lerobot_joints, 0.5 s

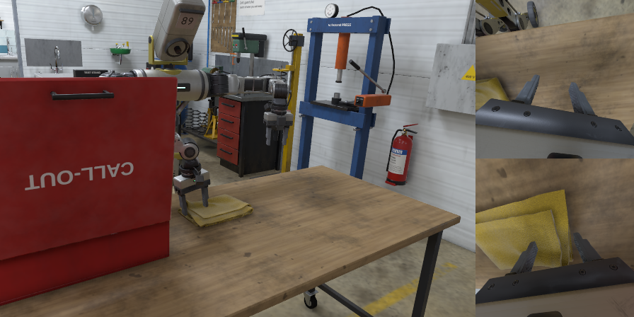R joints 87 27 -116 98 -93 55 67, 415 -73 41, -1 14 -99, 7 -99 -15, 71. L joints 99 95 -99 131 90 -91 16, 290 368 193, 1 0 -100, 33 94 0, 59. Torso joints 448. Base. Camera 1470 -650 573, -78 55 -28, 56 83 5
{"right_j1.pos": 87.1, "right_j2.pos": 27.1, "right_j3.pos": -116.2, "right_j4.pos": 97.7, "right_j5.pos": -93.3, "right_j6.pos": 55.4, "right_j7.pos": 67.1, "right_grip.pos": 65, "left_j1.pos": 99.5, "left_j2.pos": 95.3, "left_j3.pos": -99.0, "left_j4.pos": 130.8, "left_j5.pos": 89.7, "left_j6.pos": -90.5, "left_j7.pos": 16.3, "left_grip.pos": 54, "t1.pos": 447.9, "forward.pos": 0.0, "left.pos": 0.0, "turn_left.pos": 0.0}

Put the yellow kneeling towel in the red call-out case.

{"right_j1.pos": 86.3, "right_j2.pos": 26.7, "right_j3.pos": -116.5, "right_j4.pos": 96.8, "right_j5.pos": -93.9, "right_j6.pos": 55.0, "right_j7.pos": 67.0, "right_grip.pos": 65, "left_j1.pos": 99.4, "left_j2.pos": 95.2, "left_j3.pos": -98.9, "left_j4.pos": 130.7, "left_j5.pos": 89.7, "left_j6.pos": -90.7, "left_j7.pos": 16.2, "left_grip.pos": 54, "t1.pos": 447.9, "forward.pos": 0.0, "left.pos": -0.1, "turn_left.pos": 0.0}
